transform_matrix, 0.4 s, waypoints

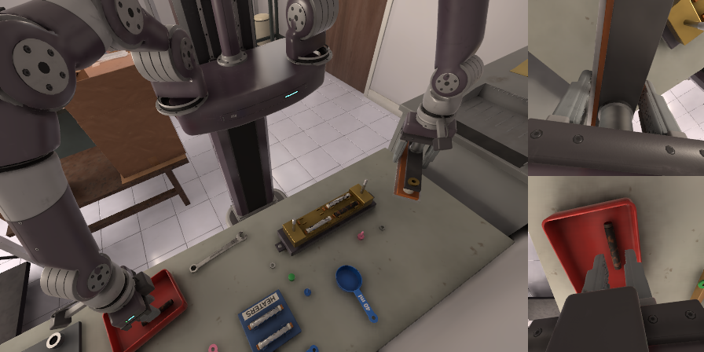R 387 -446 885, 0 0 -100, 98 18 0, 23. L 415 266 966, -1 1 -100, -80 -60 0, 56. Base. Camera 632 -238 1436, -60 25 -76, 48 87 -9
right matrix: -0.176 0.984 -0.002 0.387 0.984 0.176 -0.002 -0.446 -0.001 -0.002 -1.000 0.885; gripper: 0.023
left matrix: 0.603 -0.798 -0.005 0.415 -0.798 -0.603 0.006 0.266 -0.008 0.001 -1.000 0.966; gripper: 0.056
base: 0.000 0.000 0.000

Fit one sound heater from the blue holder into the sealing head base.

right matrix: -0.118 0.993 -0.004 0.428 0.993 0.118 -0.004 -0.378 -0.003 -0.004 -1.000 0.894; gripper: 0.036
left matrix: 0.603 -0.798 -0.005 0.415 -0.798 -0.603 0.005 0.266 -0.007 0.001 -1.000 0.970; gripper: 0.045
